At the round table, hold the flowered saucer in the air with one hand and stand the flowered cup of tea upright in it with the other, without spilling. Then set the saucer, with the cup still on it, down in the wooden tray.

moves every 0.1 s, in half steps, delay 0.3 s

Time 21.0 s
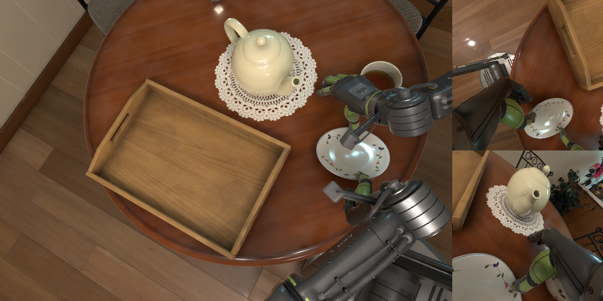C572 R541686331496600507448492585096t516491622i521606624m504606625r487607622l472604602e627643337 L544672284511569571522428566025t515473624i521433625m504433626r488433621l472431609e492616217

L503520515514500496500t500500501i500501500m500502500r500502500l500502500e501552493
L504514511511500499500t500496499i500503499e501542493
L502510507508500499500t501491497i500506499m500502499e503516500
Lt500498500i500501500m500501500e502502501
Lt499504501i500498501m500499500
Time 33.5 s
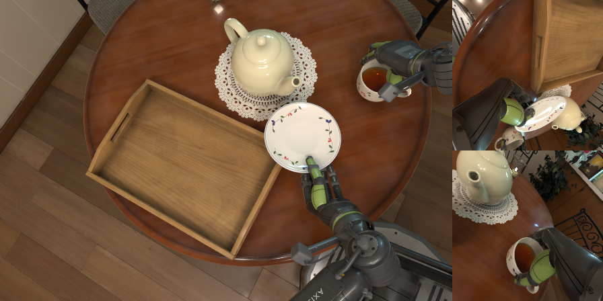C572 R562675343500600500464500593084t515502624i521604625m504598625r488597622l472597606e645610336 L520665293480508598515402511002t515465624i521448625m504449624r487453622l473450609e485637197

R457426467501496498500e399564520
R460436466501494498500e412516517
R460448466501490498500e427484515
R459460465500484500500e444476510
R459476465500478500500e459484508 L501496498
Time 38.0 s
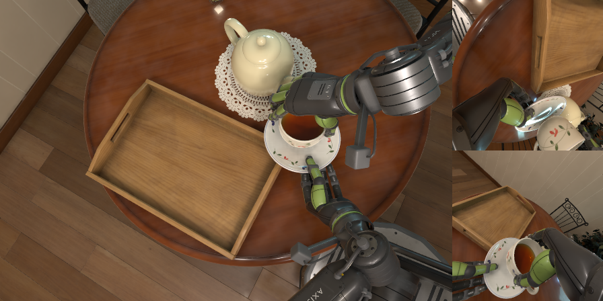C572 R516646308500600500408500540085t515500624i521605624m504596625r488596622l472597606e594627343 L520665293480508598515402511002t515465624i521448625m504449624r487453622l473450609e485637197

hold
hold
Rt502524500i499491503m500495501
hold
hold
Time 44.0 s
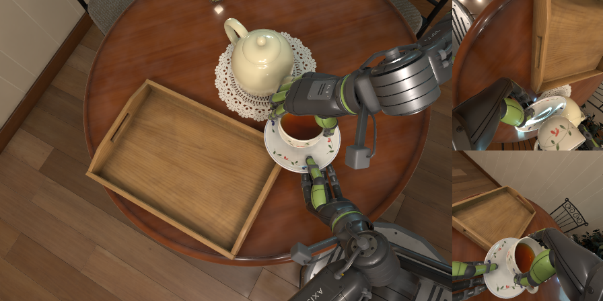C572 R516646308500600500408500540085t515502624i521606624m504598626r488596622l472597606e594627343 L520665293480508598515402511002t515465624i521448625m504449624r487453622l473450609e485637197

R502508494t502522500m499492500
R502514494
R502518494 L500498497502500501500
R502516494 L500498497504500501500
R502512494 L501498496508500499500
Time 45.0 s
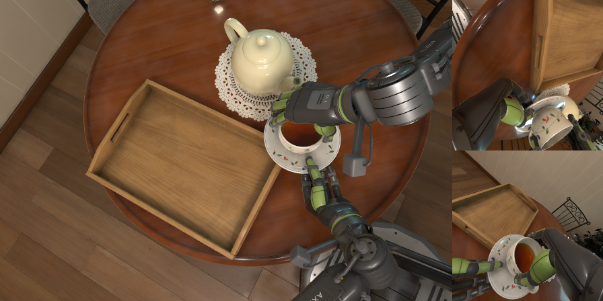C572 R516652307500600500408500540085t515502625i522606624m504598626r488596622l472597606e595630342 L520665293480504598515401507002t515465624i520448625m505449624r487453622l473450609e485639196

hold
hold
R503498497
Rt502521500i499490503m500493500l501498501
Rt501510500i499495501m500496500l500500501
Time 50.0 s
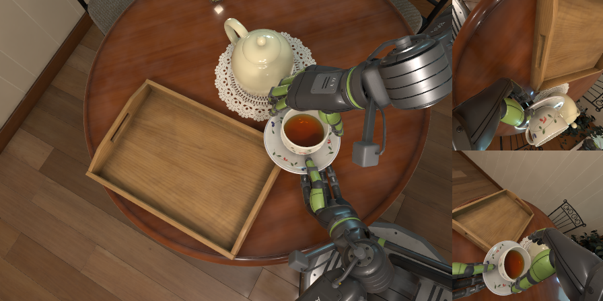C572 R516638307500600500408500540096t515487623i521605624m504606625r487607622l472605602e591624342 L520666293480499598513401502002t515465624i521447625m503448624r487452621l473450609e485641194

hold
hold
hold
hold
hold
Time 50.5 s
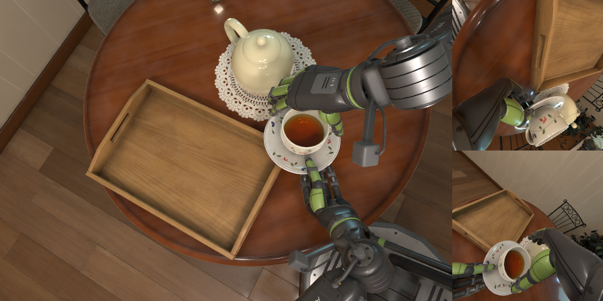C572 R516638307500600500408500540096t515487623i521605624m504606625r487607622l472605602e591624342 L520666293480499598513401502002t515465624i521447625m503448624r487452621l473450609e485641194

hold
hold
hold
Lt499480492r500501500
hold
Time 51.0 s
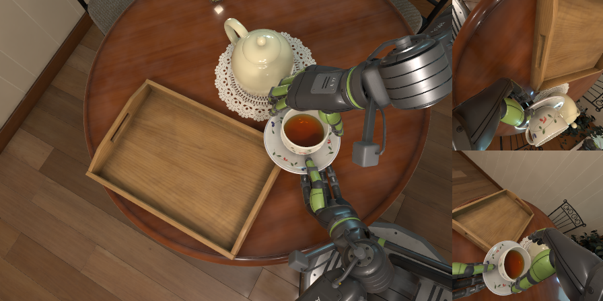C572 R516638307500600500408500540096t515487623i521605624m504606625r487607622l472605602e591624342 L520666293480499598513401502002t515465624i521447625m503448624r487452621l473450609e485641194

hold
hold
hold
hold
hold
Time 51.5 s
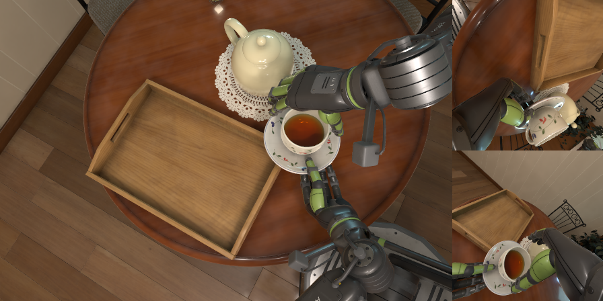C572 R516638307500600500408500540096t515487623i521605624m504606625r487607622l472605602e591624342 L520666293480499598513401502002t514465623i521447625m503448624r487451622l473450609e485641194

hold
hold
hold
hold
hold
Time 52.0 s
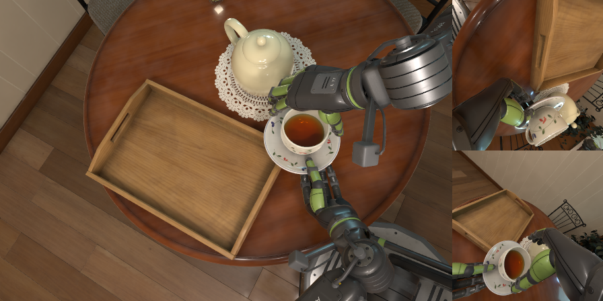C572 R516638307500600500408500540096t515487623i521605624m504606625r487607622l472605602e591624342 L520666293480499598513401502002t514465623i521447625m503448624r487451622l473450609e485641194

hold
hold
Lr501503499
hold
hold
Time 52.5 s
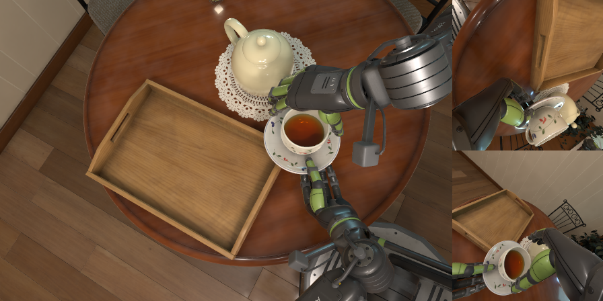C572 R516638307500600500408500540096t515487623i521605624m504606625r487607622l472605602e591624342 L520666293480499598513401502002t514465623i521447625m503448624r487451622l473450609e485641194

hold
hold
hold
hold
hold
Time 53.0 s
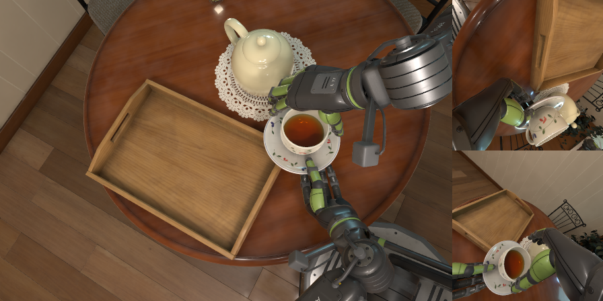C572 R516638307500600500408500540096t515487623i521605624m504606625r487607622l472605602e591624342 L520666293480499598513401502002t514465623i521447625m503448624r488452622l473450609e485641194

R506488502
R515476510
R529464519e532478509 L495492496503498503500
R542456528 L485490493
R553462537 L471484491504496501500
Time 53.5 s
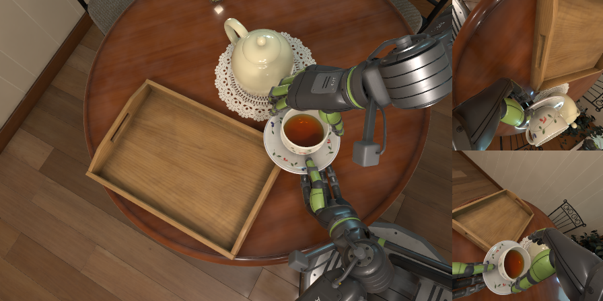C572 R516638307500600500408500540096t515487623i521605624m504606625r487607622l472605602e591624342 L520666293480499598513401502002t514465623i521447625m503448624r488452622l473450609e485641194

R557476541 L458482488504492501500
R561488546 L439478488506490502500
R564496549 L427480488506488502500
R563500546 L418482491504486501500
R557500541 L416488494504484501500
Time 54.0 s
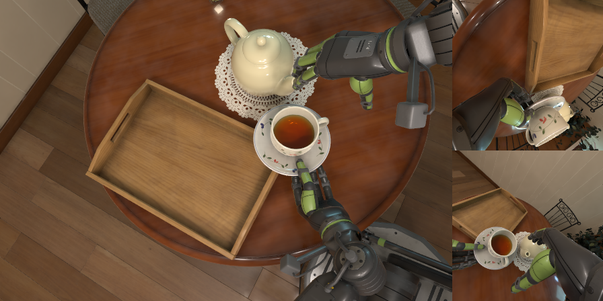C572 R528629316499600500408499540096t515487623i521605624m504606625r487607622l472605602e605619345 L514663291477498597514401501002t514465623i521447625m503448624r488452622l473450609e483639190

R544500529 L412492496504484501500
R527500518 L412494496503486500500
R512498508 L410496498502484501500
L412498496502484501500
L416502494500486500500
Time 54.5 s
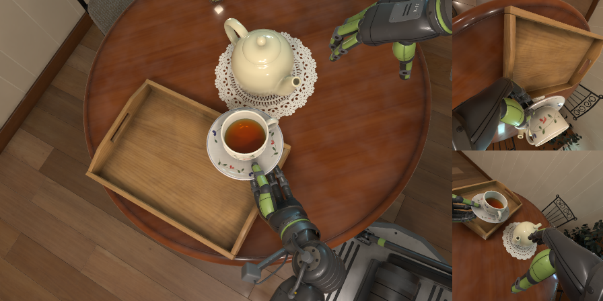C572 R544629328499600500408499540096t515487623i521605624m504606625r488607622l472605602e630617342 L491661290464495593515401500002t514465623i521447625m503448624r488452622l473450609e480635181

L421508494500488500500
L430514493498490499500
L440516494497492497500
L455516494497494497500
L471514497497496497500
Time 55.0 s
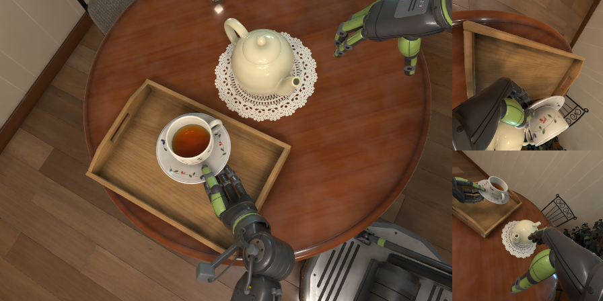C572 R545629330500600500408500540096t515487623i521605624m504606625r488607622l472605602e633616341 L467662290452496588514401503002t514465623i521447625m503448624r488452622l473450609e479632178

L484510497497498497500
L490504497
hold
L498498496502500501500
hold
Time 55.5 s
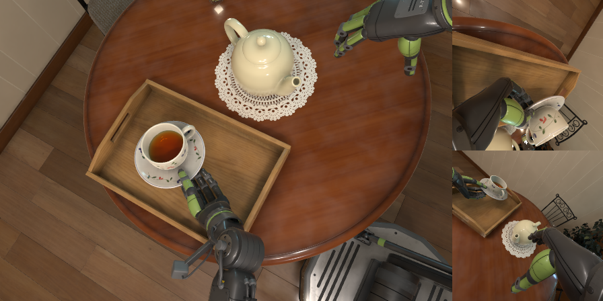C572 R545629330500600500408500540096t515487623i521605624m504606625r488607622l472605602e633616341 L455667289448502585510401509002t514465623i521447625m503448624r488452622l473450609e479632179

hold
hold
Lt501480493m501506498r500502499
hold
hold
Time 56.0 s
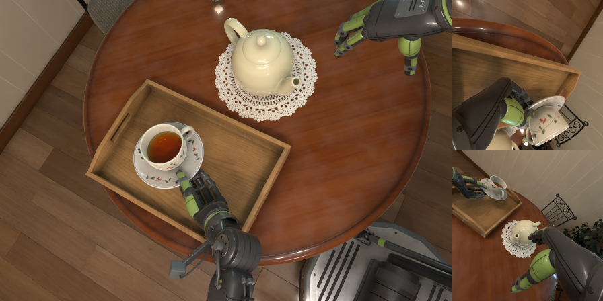C572 R545629330500600500408500540096t515487623i521605624m504606625r488607622l472605602e633616341 L454668289448502585510401509002t514465623i521447625m503448624r488452622l473450609e479632179

hold
hold
hold
hold
hold
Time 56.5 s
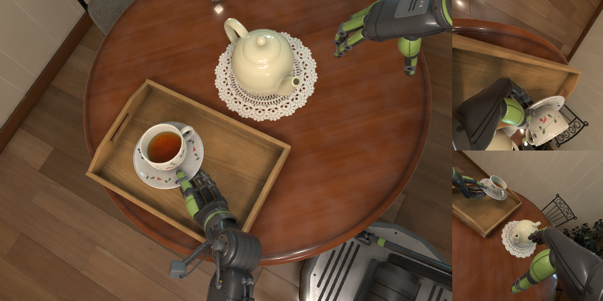C572 R545629330500600500408500540096t515487623i521605624m504606625r488607622l472605602e633616341 L454668289448502585510401509002t515465624i521447625m504448624r487452622l473450609e479632179

hold
hold
hold
hold
hold
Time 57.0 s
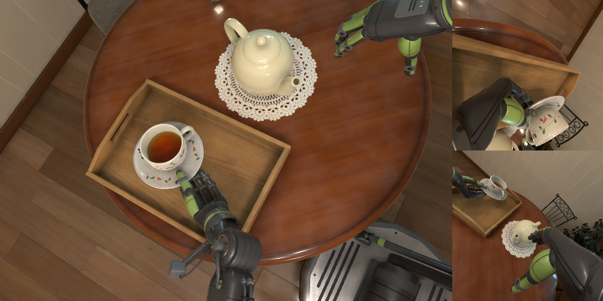C572 R545629330500600500408500540096t515487623i521605624m504606625r488607622l472605602e633616341 L454668289448502585510401509002t515465624i521447625m504448624r487452622l473450609e479632179

hold
hold
hold
hold
hold
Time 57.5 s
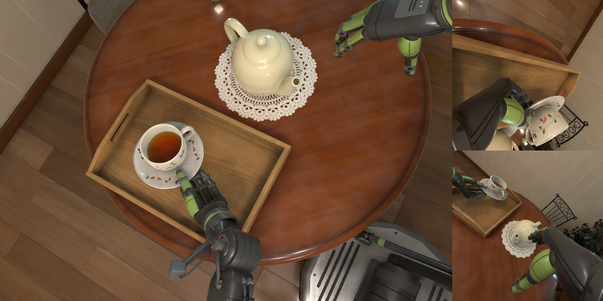C572 R545629330500600500408500540096t515487623i521605624m504606625r488607622l472605602e633616341 L454668289448502585510401509002t515465624i521447625m504448624r487452622l473450609e479632179

hold
hold
hold
hold
hold
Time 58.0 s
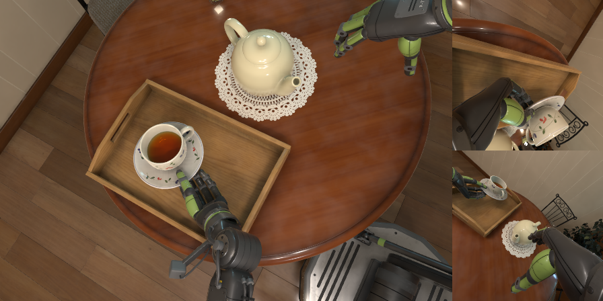C572 R545629330500600500408500540096t515487623i521605624m504606625r488607622l472605602e633616341 L454668289448502585510401509002t515465624i521447625m504448624r487452622l473450609e479632179

Lt500480492m501507496
hold
hold
hold
hold
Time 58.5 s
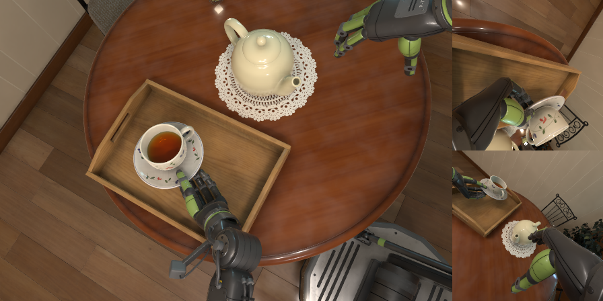C572 R545629330500600500408500540096t515487623i521605624m504606625r488607622l472605602e633616341 L454668289448502585510401509002t515465624i521447625m504448624r487452622l473450609e479632179

hold
hold
hold
hold
hold
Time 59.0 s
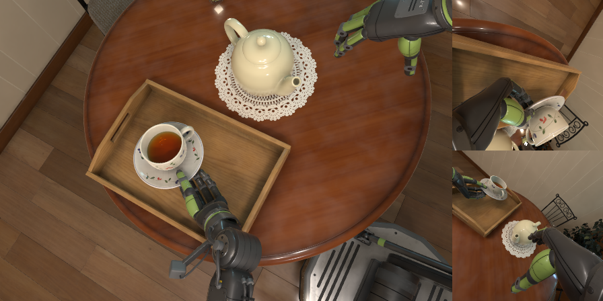C572 R545629330500600500408500540096t515487623i521605624m504606625r488607622l472605602e633616341 L454668289448502585510401509002t515465624i521447625m504448624r487452622l473450609e479632179

hold
hold
hold
hold
hold
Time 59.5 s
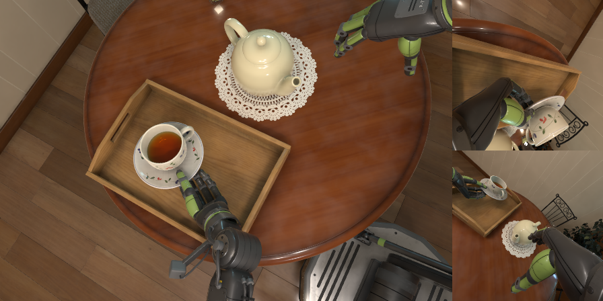C572 R545629330500600500408500540096t515487623i521605624m504606625r488607622l472605602e633616341 L454668289448502585510401509002t515465624i521447625m504448624r487452622l473450609e479632179

hold
hold
hold
hold
hold
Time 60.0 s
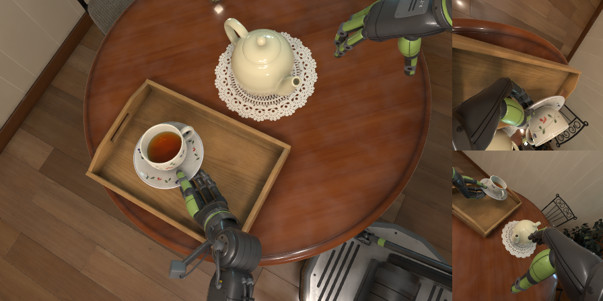C572 R545629330500600500408500540096t515487623i521605624m504606625r488607622l472605602e633616341 L454668289448502585510401509002t515465624i521447625m504448624r487452622l473450609e479632179

hold
hold
hold
hold
hold
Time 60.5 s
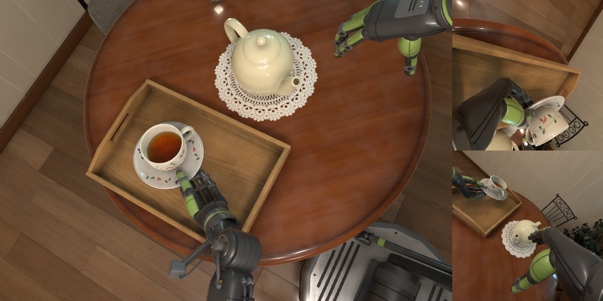C572 R545629330500600500408500540096t515487623i521605624m504606625r488607622l472605602e633616341 L454668289448502585510401509002t515465624i521447625m504448624r487452622l473450609e479632179

hold
hold
hold
hold
hold
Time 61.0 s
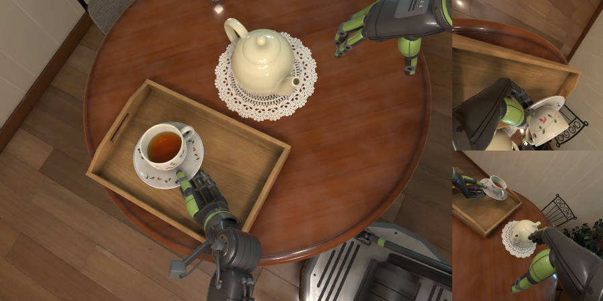C572 R545629330500600500408500540096t515487623i521605624m504606625r488607622l472605602e633616341 L454668289448502585510401509002t515465624i521447625m504448624r487452622l473450609e479632179

hold
hold
hold
hold
hold
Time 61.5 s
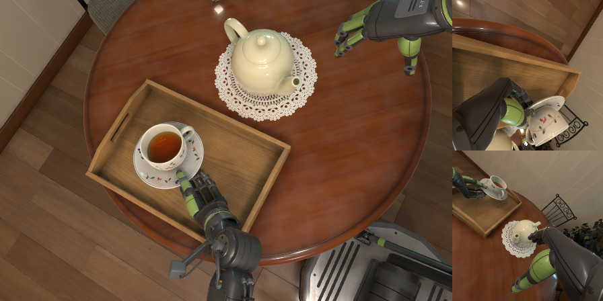C572 R545629330500600500408500540096t515487623i521605624m504606625r488607622l472605602e633616341 L454668289448502585510401509002t515465624i521447625m504448624r487452622l473450609e479632179

hold
hold
hold
hold
hold
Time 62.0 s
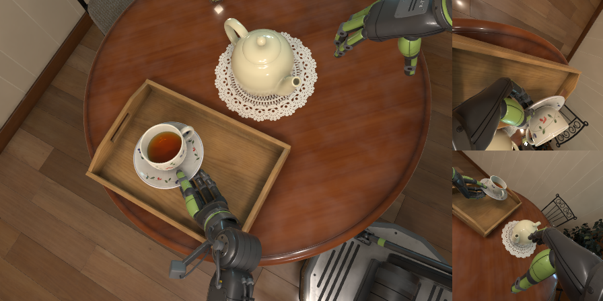C572 R545629330500600500408500540096t515487623i521605624m504606625r488607622l472605602e633616341 L454668289448502585510401509002t515465624i521447625m504448624r487452622l473450609e479632179

hold
hold
hold
hold
hold
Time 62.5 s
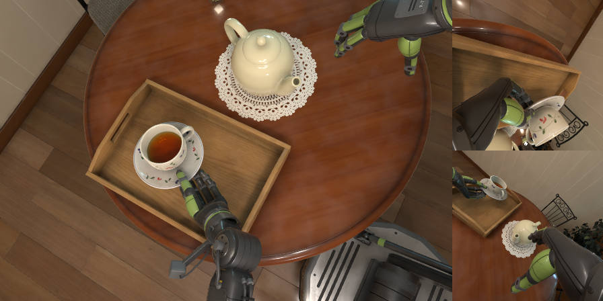C572 R545629330500600500408500540096t515487623i521605624m504606625r488607622l472605602e633616341 L454668289448502585510401509002t515465624i521447625m504448624r487452622l473450609e479632179

hold
hold
hold
hold
hold
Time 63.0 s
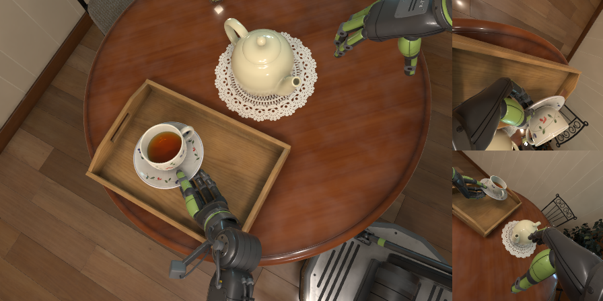C572 R545629330500600500408500540096t515487623i521605624m504606625r488607622l472605602e633616341 L454668289448502585510401509002t515465624i521447625m504448624r487452622l473450609e479632179

hold
hold
hold
hold
hold
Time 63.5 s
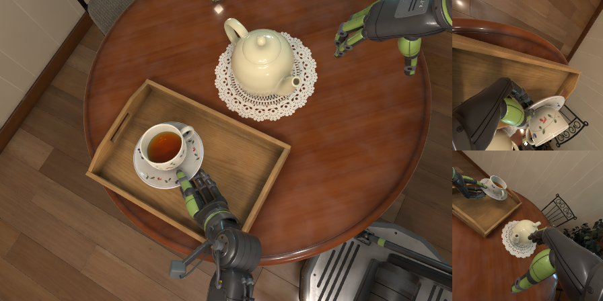C572 R545629330500600500408500540096t515487623i521605624m504606625r488607622l472605602e633616341 L454668289448502585510401509002t515465624i521447625m504448624r487452622l473450609e479632179

hold
Lm500507497r501503499
hold
hold
Lm501506497
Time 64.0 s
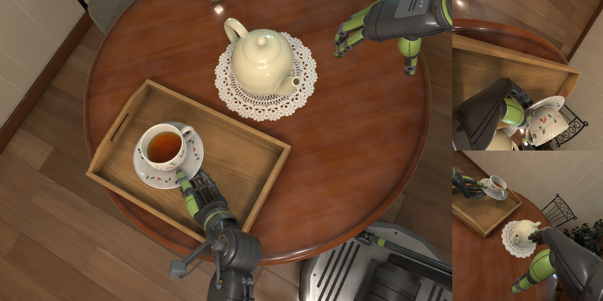C572 R545629330500600500408500540096t515487623i521605624m504606625r488607622l472605602e633616341 L454668289448502585510401509002t515465624i521447625m504448624r487452622l473450609e479632179

hold
hold
L500502500498500499500
L497510500497500497500
L496520502495500493500
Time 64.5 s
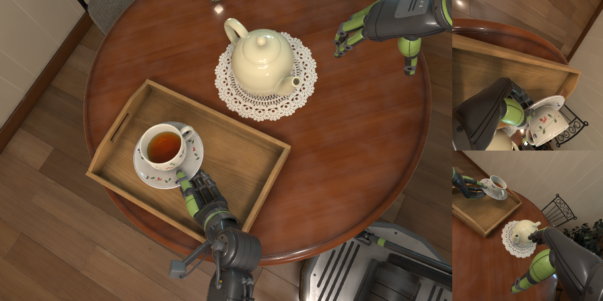C572 R545629330500600500408500540096t515487623i521605624m504606625r488607622l472605602e633616341 L454668289448502585510401509002t515465624i521447625m503449624r488452622l473450609e479632179

L494528500491500489500
L495528503489500488500
L495522503489500491500
L496516502488500492500
L499508502486500491500
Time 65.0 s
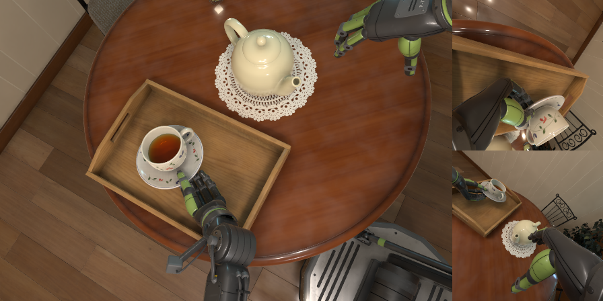C572 R545629330500600500408500540096t515487623i521605624m504606625r488607622l472605602e633616341 L453673290448511585505401515002t515465624i521447625m503449624r488452622l473450609e479632181

L500504500486498488500
L498502499486498486500
L500502497483498483500
L501502496481496482500
L501504496480496480500
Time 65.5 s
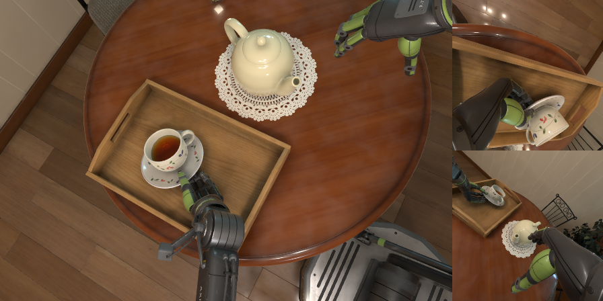C572 R545629330500600500408500540096t515487623i521605624m504606625r488607622l472605602e633616341 L452679291449525583496404527002t515465624i521447625m503449624r488452622l473450609e480629187

L501504496480496480500
L500500497480496480500
L500500497481496482500
L500500497486496486500
L500500497491498489500
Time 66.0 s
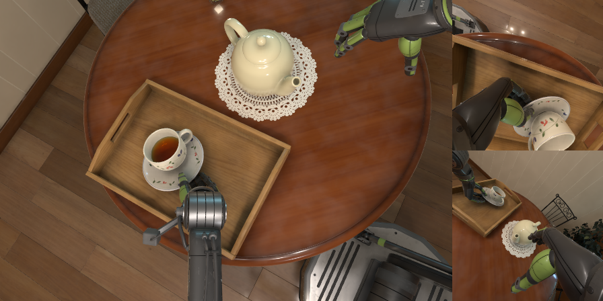C572 R545629330500600500408499540096t515487623i521605624m504606625r488607622l472605602e633616341 L453681290454548575480412543001t515464623i521448625m503449624r488452622l473450609e481626195

L501498498495498493500t501482493m501508496r501506497
hold
hold
hold
hold
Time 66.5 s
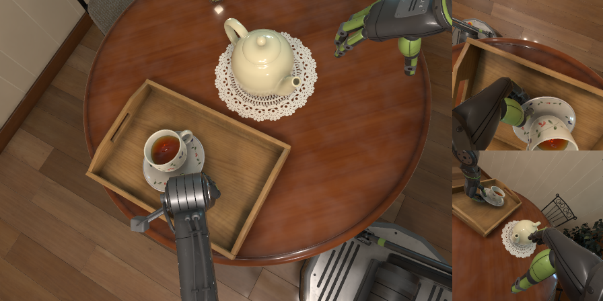C572 R545629330500600500408500540096t515487623i521605624m504606625r488607622l472605602e632616341 L453682290460563566467423554001t514463623i521447625m503448625r487450623l473450609e484625202

hold
hold
hold
hold
hold
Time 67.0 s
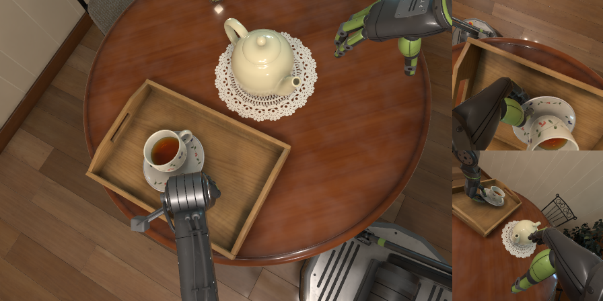C572 R545629330500600500408500540096t515487623i521605624m504606625r488607622l472605602e632616341 L453682290460563566467423554001t514463623i521447625m503448625r487451622l473450609e484625202

Lt501483494
hold
hold
hold
hold
